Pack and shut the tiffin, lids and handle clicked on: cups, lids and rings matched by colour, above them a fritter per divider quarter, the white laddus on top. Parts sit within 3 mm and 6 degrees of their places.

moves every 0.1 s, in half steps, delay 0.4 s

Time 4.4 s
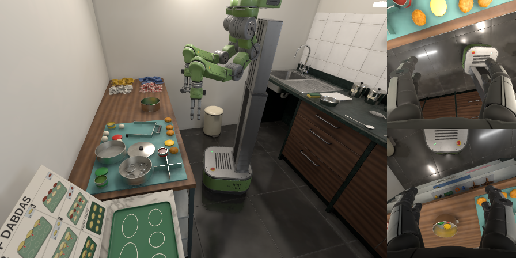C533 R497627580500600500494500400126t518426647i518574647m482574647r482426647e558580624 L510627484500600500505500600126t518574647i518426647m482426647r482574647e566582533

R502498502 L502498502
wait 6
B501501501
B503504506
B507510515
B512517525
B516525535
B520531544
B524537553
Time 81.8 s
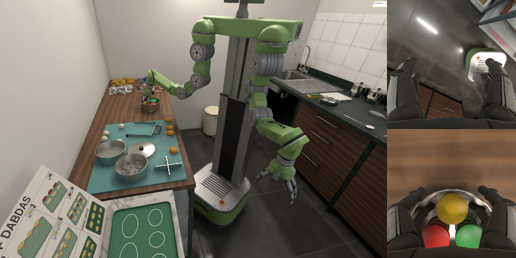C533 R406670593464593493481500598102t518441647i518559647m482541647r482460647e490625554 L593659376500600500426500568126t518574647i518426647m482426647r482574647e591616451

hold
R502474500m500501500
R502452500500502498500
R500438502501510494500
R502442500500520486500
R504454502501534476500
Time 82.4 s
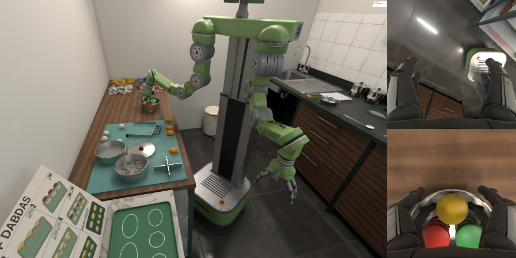C533 R406669593465593493481500598102t518441647i518559647m482540646r482460646e490624554 L593659376500600500426500568126t518574647i518426647m482426647r482574647e591616451

R508474501500546468500
R512490503498548464500
R515498504496544468500
R512502503495534476500
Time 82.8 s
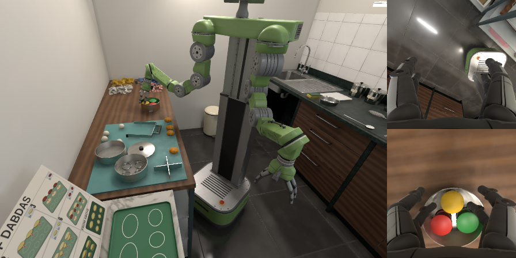C533 R407657594476597500500500600102t518441647i518559647m482541646r482459646e485620555 L593659376500600500426500568126t518574647i518426647m482426647r482574647e591616451

R510502503496522484500
R508500503499512492500
R506500501500506496500
hold
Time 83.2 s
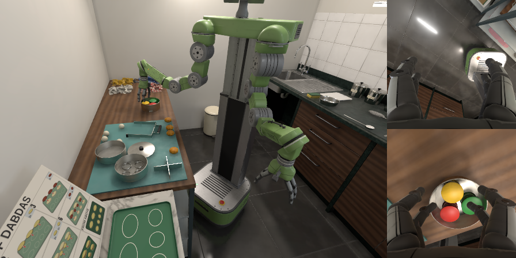C533 R409657594497600501528500596102t518441647i518559647m482541646r482459646e478613557 L592659376500600500426500568126t518574647i518426647m482426647r482574647e591616451

hold
hold
Rt500523500i500483501m500486501r500514501
Rt500533501i500480502m500490503r500509503
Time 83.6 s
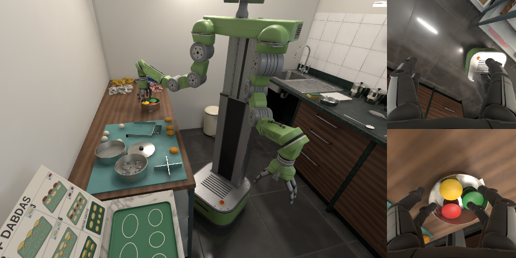C533 R410657594500600500532500595102t518441647i518559647m482541646r482459646e476612558 L593659376500600500426500568126t518574647i518426647m482426647r482574647e591616451

Rt500526502i500483502m500490503r500510503
Rt500521501i500485501m500489501r500511501
Rt500521498i500486500m500486499r500514499
Rt500518497i500486500m500485498r500515498
Rt500511498i500486500m500486498r500514498
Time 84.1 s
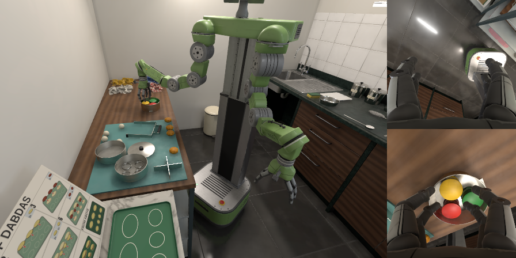C533 R410657594500600500532500595053t518471649i518541649m482530649r482470649e476612558 L593659376500600500426500568126t518574647i518426647m482426647r482574647e591616451

Ri500487499m500489498r500511498
Ri500486499
Ri500486498
hold
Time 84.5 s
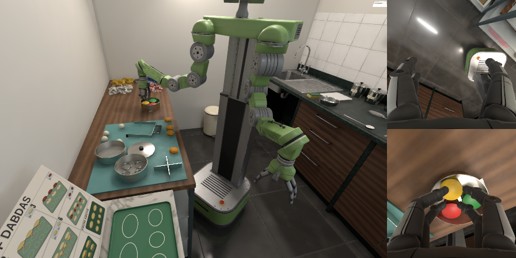C533 R410657594500600500532500595019t518491646i518526649m482515648r482485648e476612558 L593659376500600500426500568126t518574647i518426647m482426647r482574647e591616451

Rr500501500
hold
hold
R504498502
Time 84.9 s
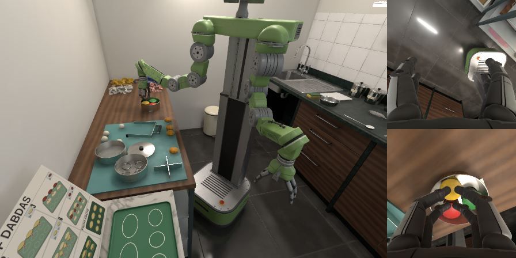C533 R410657594500600500532500595002t518492646i518510647m482509647r482491646e476612558 L593659376500600500426500568126t518574647i518426647m482426647r482574647e591616451

hold
hold
R502498500
hold
hold
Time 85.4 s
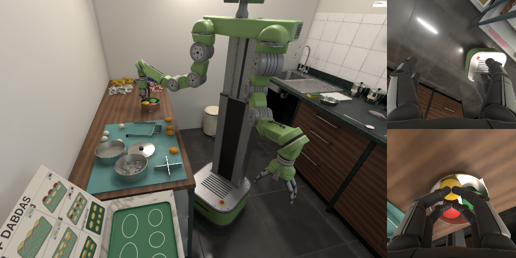C533 R410657594500600500532500595000t518492646i518508647m482508647r482492646e476612558 L593659376500600500426500568126t518574647i518426647m482426647r482574647e591616451

R502514500
R504528500
R504528500
R502522500
R502524502
R502528500
R504534500
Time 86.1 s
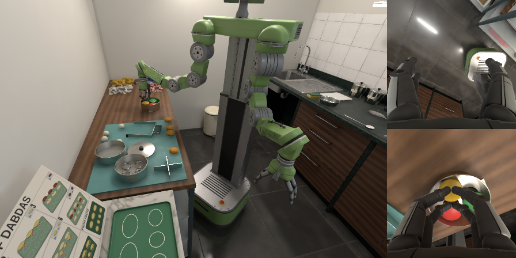C533 R411661594500600500532500595000t518492646i518508647m482508647r482492646e477614557 L593659376500600500426500568126t518574647i518426647m482426647r482574647e591616451

R504542500m500500501r500500501
R502542500t500500501i500501501
R502540500i500502501m500499502r500499502
R504528500t501500502r500500503
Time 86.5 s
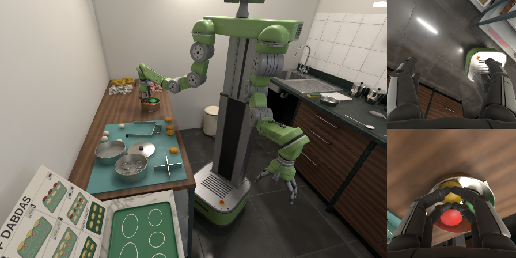C533 R411664594498600501532500595000t518492646i518508646m482508646r482492646e477615557 L593660376500600500426500568126t518574647i518426647m482426647r482574647e590615451

R504514502m500497502
R504498500
R506486503t500499499i500499500m500500499r500499499
R526482519t499499497m500503498r500497498
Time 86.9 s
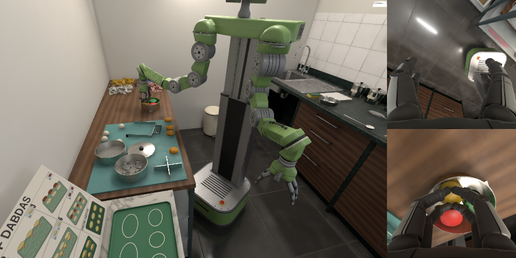C533 R411664594498600501532500595000t518492647i518508646m482508646r482492646e477615557 L594660376500600500426500568126t518574647i518426647m482426647r482574647e590616451

R547482539t499499498m500501498r500499497
R560492547m500501500r500500499
R556498546t500500501r500501501e527494511 Le500502500
R536508528e517494506
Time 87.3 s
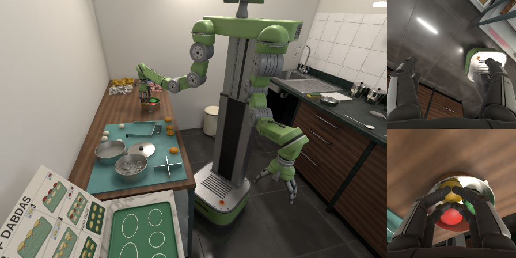C533 R411662595500600500532500595001t519492647i518509647m482507647r482492647e478614558 L592659377500600500426500568126t518574647i518426647m482426647r482574647e590616451

R513518510e506498501 Le500502500
R502526502
R500528500
R502534498m500499500
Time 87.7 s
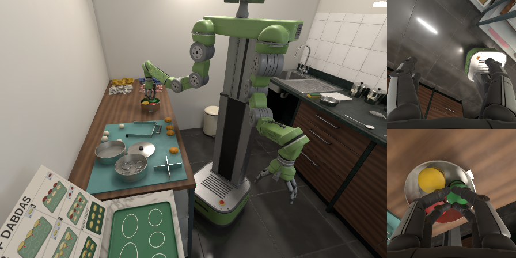C533 R423661604499600500532500595001t518491646i518508647m482509647r482492647e484614560 L593659377500600500426500568126t518574647i518426647m482426647r482574647e591616451

R502540498t501501500i500501500
R500542498i500502500m500499501r500499501
R500538498
R502526500i500502501m500498502r500498502
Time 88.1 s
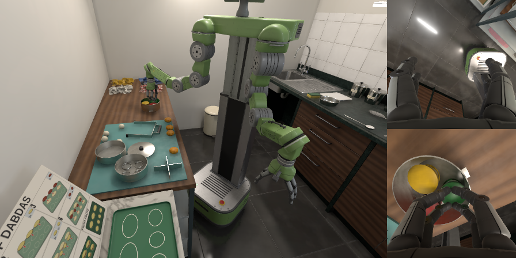C533 R423664605499600501532499595000t518492647i518507646m482508646r482492646e484615560 L593660376500600500426500568126t518574647i518426647m482426647r482574647e590616451

R502512500t502500502m500496502r500498503
R502498498
R501486492t499500500i500499500m500501500r500501500
R506482469t498499498m500502498r500501498
